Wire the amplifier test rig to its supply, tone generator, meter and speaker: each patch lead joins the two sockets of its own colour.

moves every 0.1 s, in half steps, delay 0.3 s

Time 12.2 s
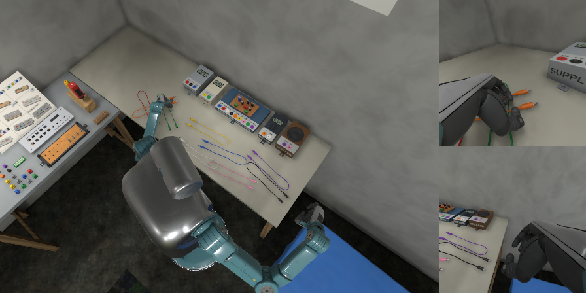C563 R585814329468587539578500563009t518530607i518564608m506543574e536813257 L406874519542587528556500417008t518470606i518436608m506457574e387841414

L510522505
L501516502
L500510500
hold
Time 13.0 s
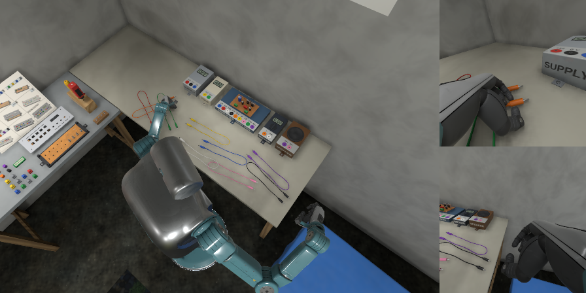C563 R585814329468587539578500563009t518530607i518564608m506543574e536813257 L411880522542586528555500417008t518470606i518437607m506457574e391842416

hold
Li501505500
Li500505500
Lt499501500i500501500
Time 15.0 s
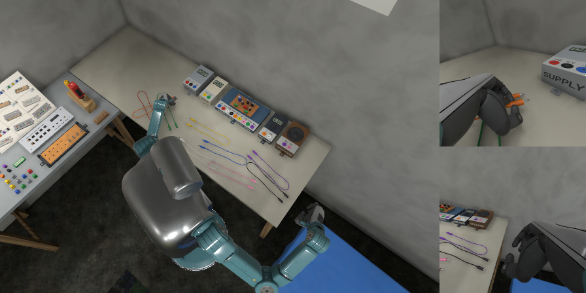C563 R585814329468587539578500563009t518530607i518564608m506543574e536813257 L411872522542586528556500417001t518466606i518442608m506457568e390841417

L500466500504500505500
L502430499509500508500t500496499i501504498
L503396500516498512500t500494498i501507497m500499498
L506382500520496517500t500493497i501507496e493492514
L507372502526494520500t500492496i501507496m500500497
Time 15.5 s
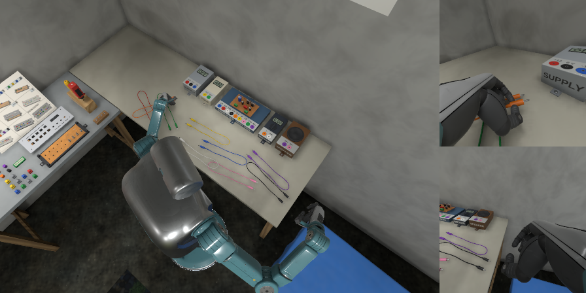C563 R585814329468587539578500563009t518530607i518564608m506543574e536813257 L411869522541587529555502417001t518466606i518442608m506457568e390841417

L507372499528496523500t501491495i502508495m500500497
L507374499530496525500t501489495i502510495m500499498
L507376499532494525500t501488494i502511494m500499498e497486527
L506378500535494528500t501489494i502510494e494482529
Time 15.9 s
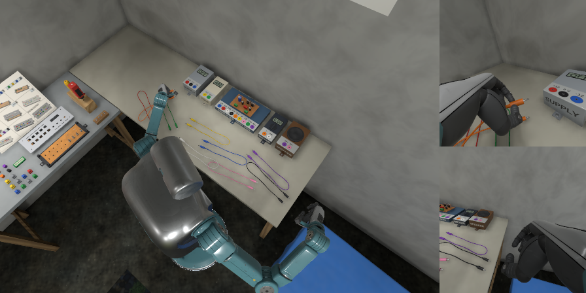C563 R585814329468587539578500563009t518530607i518564608m506543574e536813257 L411846523530586542556520420000t518465606i519444607m506456566e389840419

L508380501535494528500t500493497i501506497e494480532
L508382501535494528500t500494497e496478535
L507384502535494528500e495476536
L506382500536494529500e492472536
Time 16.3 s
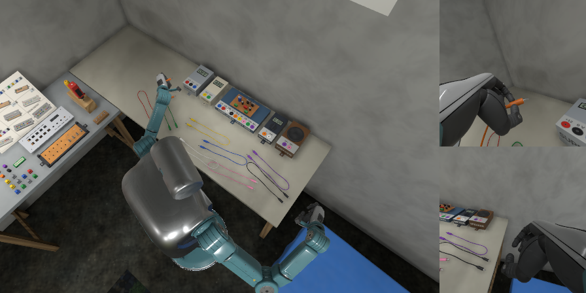C563 R585814329468587539578500563009t518530607i518564608m506543574e536813257 L412819523512577562553548430000t518465606i519444607m506455563e389837425

L506382500536494529500e489468539
L507382502535496528500e489462542
L507382502534496526500e490458543
L505378503532496525500e490450543
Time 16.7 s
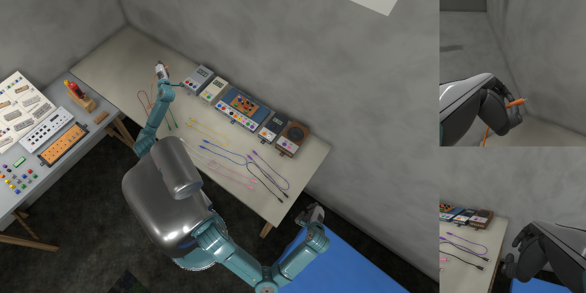C563 R585814329468587539578500563009t518530607i518564608m506543574e536813257 L413790524493556582541577451001t518465606i519444607m506455563e387830435

L505378503531494523500e488444545
L503382503527496522500e490440543
L503390503521496518500e490442540
L503406503516498512500e493446535
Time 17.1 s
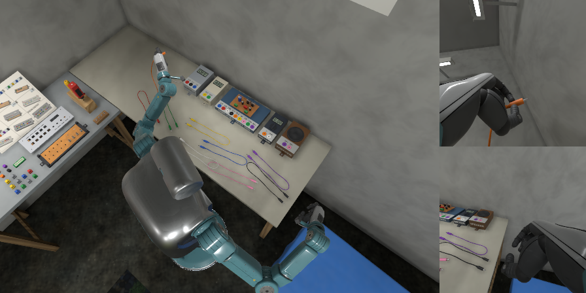C563 R585814329468587539578500563009t518530607i518564608m506543574e536813257 L414767525482536592528591470001t518465606i519444607m506455563e385823442

L501426502512500508500e495456525
L501460502507500505500
L500486500
hold
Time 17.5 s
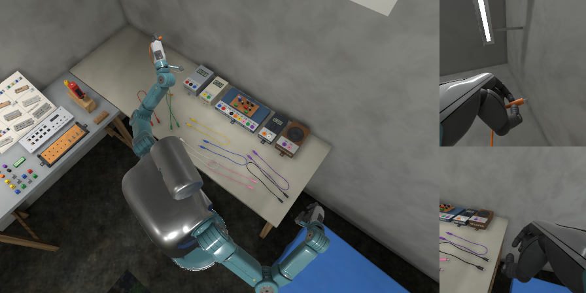C563 R585814329468587539578500563009t518530607i518564608m506543574e536814257 L414743526476518595516598486001t518465606i519444607m506455563e384810450

hold
hold
hold
hold
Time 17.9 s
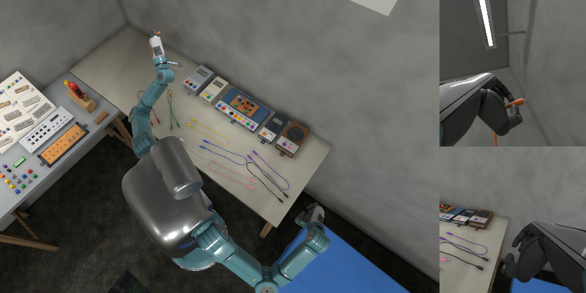C563 R585814329468587539578500563009t518530607i518564608m506543574e536813257 L414738526475514596514598489001t518465606i519444607m506455563e383807452

hold
hold
hold
hold
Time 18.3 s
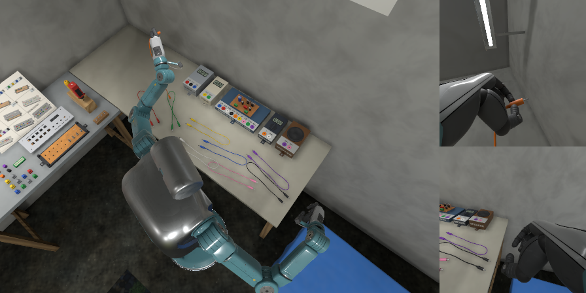C563 R585814329468587539578500563009t518530607i518564608m506543574e536813257 L414738526475514596514598489001t518465606i519444607m506455563e383807452

Lt501493496
hold
hold
hold
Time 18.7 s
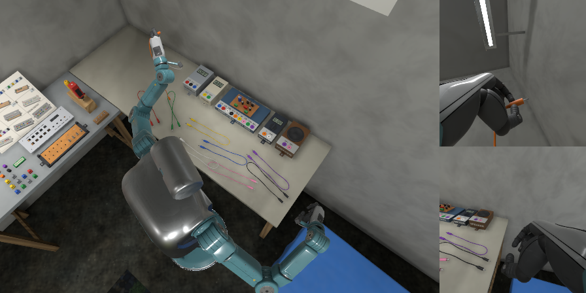C563 R585814329468587539578500563009t518530607i518564608m506543574e536813257 L414738526475514596514598489001t518465606i519444607m506455563e383807452

hold
hold
hold
hold
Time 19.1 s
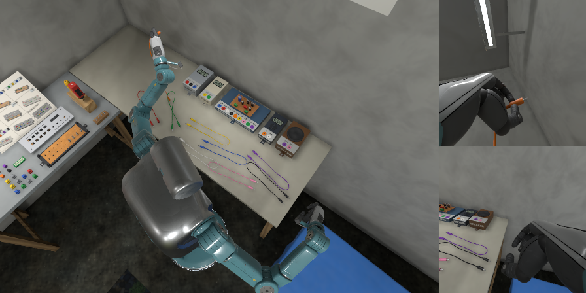C563 R585814329468587539578500563009t518530607i518564608m506543574e536813257 L414738526475514596514598489000t518465606i519444607m506455563e383807452

hold
hold
L523500475501500502500
L546502446505498503500
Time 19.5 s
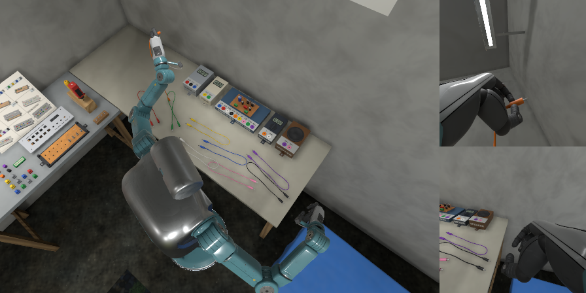C563 R585814329468587539578500563009t518530607i518564608m506543574e536813257 L414738526475514596514598489000t518465606i519444607m506455563e383807452

L568504422508494506500e525504507
L579504407511492509500t501492496e536502511
L586504398515492511500t501491495i501508496e552508513
L589506395516492512500t501489494i502509495e567516510
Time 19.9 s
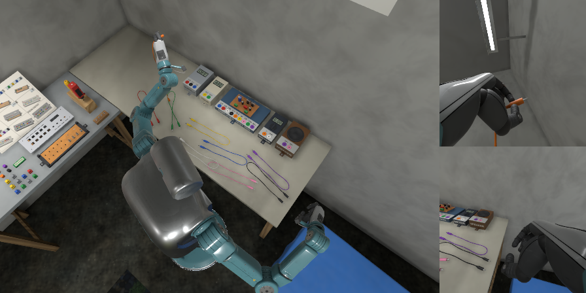C563 R585814329468587539578500563009t518530607i518564608m506543574e536813257 L422738516473510596512599493000t519465606i519444607m506455563e387808453

L592508396517490514500t501488493i502510494e582520506
L592506396519490515500t501486493i502512493e589522499
L592506396519488515500t502485492i503513492e593524493
L589506395519488515500t501485492e593522485
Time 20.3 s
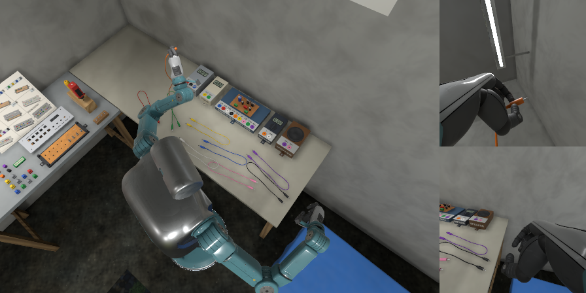C563 R585814329468587539578500563009t518530607i518564608m506543574e536813257 L440739494467497594504600504000t519465606i519444607m506455563e400811455

L589506395519490515500e592520478
L592506396517490514500e592516475
L592506396517490514500
L592506398516492512500
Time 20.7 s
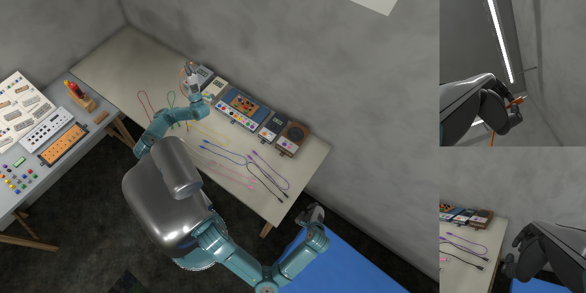C563 R585814329468587539578500563009t518530607i518564608m506543574e536813257 L459740472461481590492598517000t519464606i519444607m506455563e420816452

L585514412514492509500
L579524429511494509500
L574544454501500513500e538514467
L571564478490508519500
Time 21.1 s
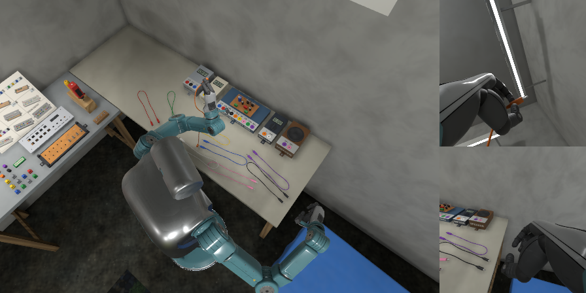C563 R585814329468587539578500563009t518530607i518564608m506543574e536813257 L475740453458469586484595526000t519464606i519444607m506455563e434818446

L567582497483512526500t501490494i502510494
L566594509478512530500t500494497i501506497
L566598514475514532500
L564596516474516534500e486528478
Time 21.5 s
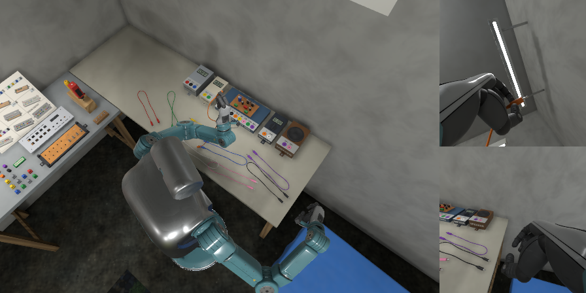C563 R585814329468587539578500563009t518530607i518564608m506543574e536813257 L491751445463466587474593525000t519464606i519444607m506455563e443821439

L563592514472518535500t500492496i501507496e486522481
L562590513471518536500t501490495i502509495e487520482
L560590511471518536500t501489494i502510494e490518482
L559588512470518539500t501488493i502512493
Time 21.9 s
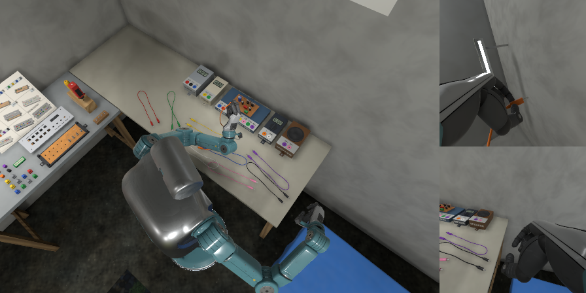C563 R585814329468587539578500563009t518530607i518564608m506543574e536813257 L507774448482477596452587511000t519464606i519444608m506455563e440829432

L560586514470518539500t501486492i503513492
L560586514470518539500
L560586514470518539500i500514491
L561586515469518538500i503513492e507496499
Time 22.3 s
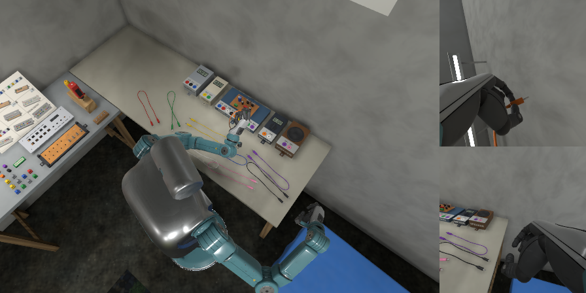C563 R585814329468587539578500563009t518530607i518564608m506543574e536814257 L518791450496493600433574503000t519464606i522444608m506455563e439832429

L563588514471518536500
L564588516472518535500
L564590516472518535500
L565592517472518535500
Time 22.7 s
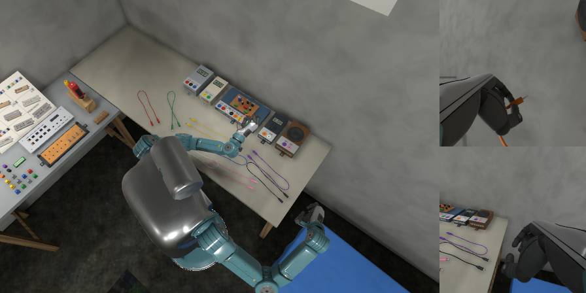C563 R585814329468587539578500563009t518530607i518564608m506543574e536813257 L532810453508515599415553499000t518464606i519444607m506455563e439833427

L567596516475516532500
L561600515477514528500
L547598512482512521500
L533592508488508516500
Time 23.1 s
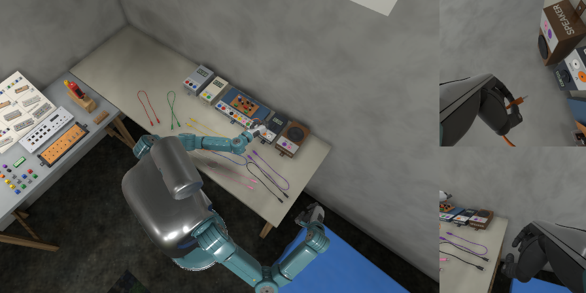C563 R585814329468587539578500563009t518530607i518564608m506543574e536813257 L546831456513536592404529502000t518464606i519444607m506455563e445830426

L517580504492504509500e518494490
L506560500
L501534502t502487493i503512493
L500512500500502500500t501491496i502508496
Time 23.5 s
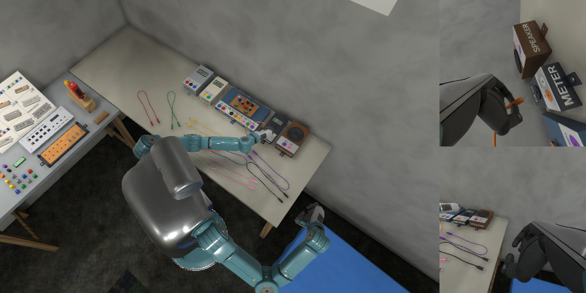C563 R585814329468587539578500563009t518530607i518564608m506543574e536813257 L555851458512548587401515505000t518464606i519444607m506455563e452827423

Lt501494497i501505497
L498500501
Li501506497
Lt500494497
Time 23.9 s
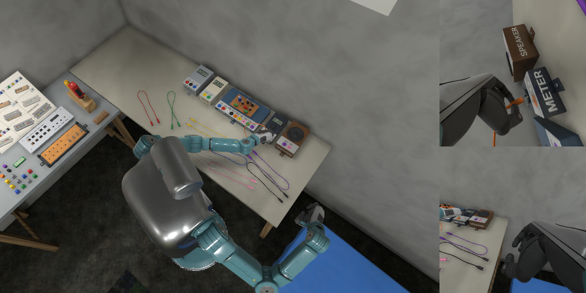C563 R585814329468587539578500563009t518530607i518564608m506543574e536813257 L555857458513549586401515506000t519464606i519444608m506455563e453827422

hold
L498498501
hold
hold
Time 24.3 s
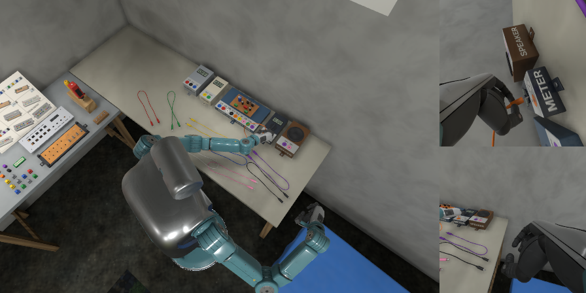C563 R585814329468587539578500563009t518530607i518564608m506543574e536813257 L555857458513549586401515506000t519464606i519443608m506455563e453827422

hold
L498504504503500500500
L495506507504500502500
L494508508504500502500
L495508510504500502500
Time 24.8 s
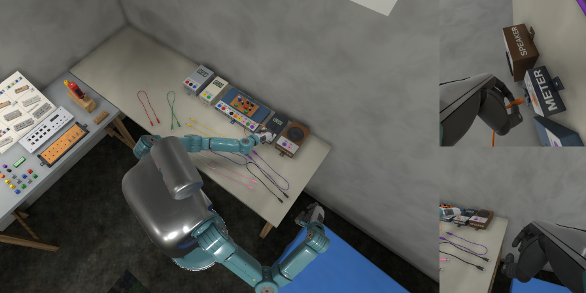C563 R585814329468587539578500563009t518530607i518564608m506543574e536814257 L555857459513548587401515506000t519464606i519443608m506455563e453827422

hold
hold
hold
hold
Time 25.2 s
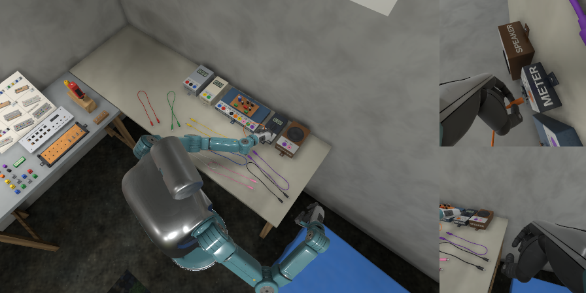C563 R585814329468587539578500563009t518530607i518564608m506543574e536814257 L554859461512546588401513507000t519464606i519443608m506455563e452827422

L499502498
L500506497
L500512500
L500514500
L500510500
hold
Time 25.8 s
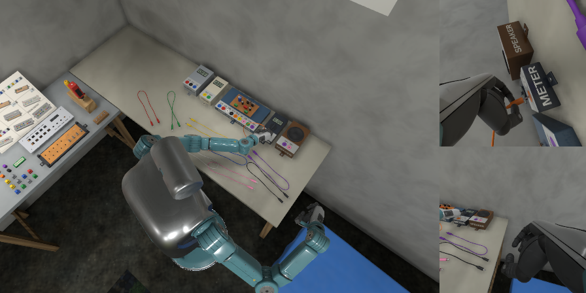C563 R585814329468587539578500563009t518530607i518564608m506543574e536814257 L554859460512546588401513507000t519464606i519443608m506455563e452828422

Lt501493497i501508496
Lt501491496i501509495
L499504498t502487493i502513492
L500504497t503480487i504519486m500500501
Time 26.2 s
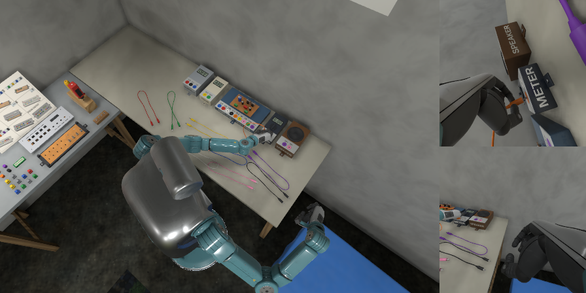C563 R585814329468587539578500563009t518530607i518564608m506543574e536813257 L554861460512546588401514507000t518464606i519443608m506455563e453828421

L502506496t504474482i505523481
L503508495i505524480
L502508493t505473481i506525480
L500512494m500500499
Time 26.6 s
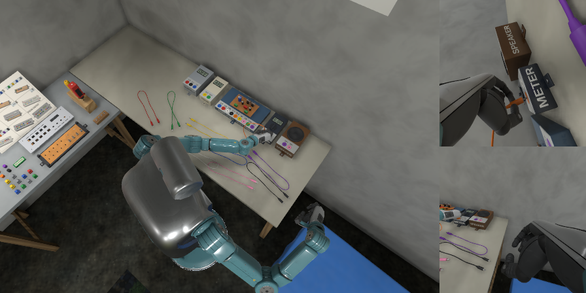C563 R585814329468587539578500563009t518530607i518564608m506543574e536814257 L554861460513546588401514507000t518464606i520444608m506455563e453828421

L499520496
L497526497
L495528497
L495534497
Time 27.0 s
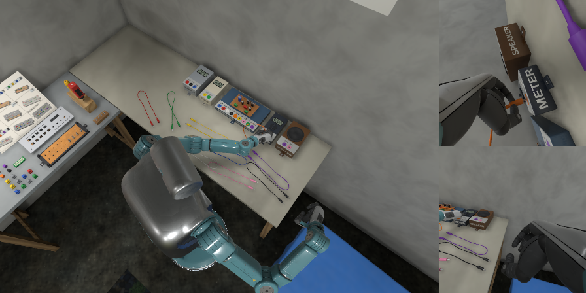C563 R584814329468587539578500563009t518530607i518564608m506543574e536813257 L554861460512546588401514507000t517464606i519444608m506455563e453828421

L496538498t505474480
hold
L493526498
hold
